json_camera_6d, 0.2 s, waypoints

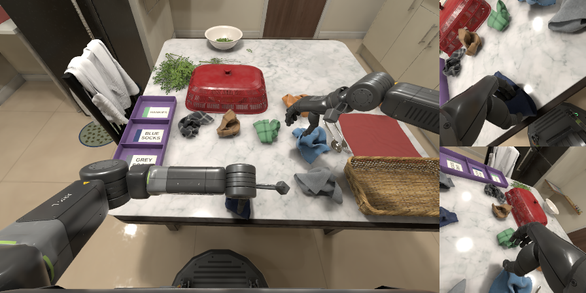R 253 -62 626, 0 60 80, -64 -62 46, 44, tips 15 18 124, 21 76 125, 4 77 125, -12 77 122, -27 79 109. L 65 181 627, -3 82 57, -10 56 -82, 41, tips 15 -19 124, 21 -75 125, 4 -75 125, -13 -76 122, -28 -78 110. Base. Head 0 52. Camera 644, 0 -60 -80
{"right": {"position": [0.253, -0.062, 0.626], "rotation": [-0.769, 0.512, -0.384, -0.640, -0.618, 0.457], "gripper": 0.044, "thumb": [0.015, 0.018, 0.124], "index": [0.021, 0.076, 0.125], "middle": [0.004, 0.077, 0.125], "ring": [-0.012, 0.077, 0.122], "little": [-0.027, 0.079, 0.109]}, "left": {"position": [0.065, 0.181, 0.627], "rotation": [0.995, 0.082, -0.061, -0.097, 0.564, -0.820], "gripper": 0.041, "thumb": [0.015, -0.019, 0.124], "index": [0.021, -0.075, 0.125], "middle": [0.004, -0.075, 0.125], "ring": [-0.013, -0.076, 0.122], "little": [-0.028, -0.078, 0.110]}, "base": [0.000, 0.000, 0.000], "head": [0.001, 0.906]}

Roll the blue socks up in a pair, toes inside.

{"right": {"position": [0.253, -0.062, 0.626], "rotation": [-0.769, 0.512, -0.382, -0.639, -0.616, 0.460], "gripper": 0.044, "thumb": [0.015, 0.018, 0.124], "index": [0.021, 0.075, 0.125], "middle": [0.004, 0.076, 0.125], "ring": [-0.012, 0.076, 0.122], "little": [-0.027, 0.078, 0.109]}, "left": {"position": [0.065, 0.182, 0.625], "rotation": [0.995, 0.082, -0.061, -0.097, 0.566, -0.819], "gripper": 0.044, "thumb": [0.015, -0.017, 0.124], "index": [0.021, -0.077, 0.125], "middle": [0.004, -0.077, 0.125], "ring": [-0.012, -0.076, 0.122], "little": [-0.028, -0.080, 0.110]}, "base": [0.000, -0.001, 0.000], "head": [-0.001, 0.904]}
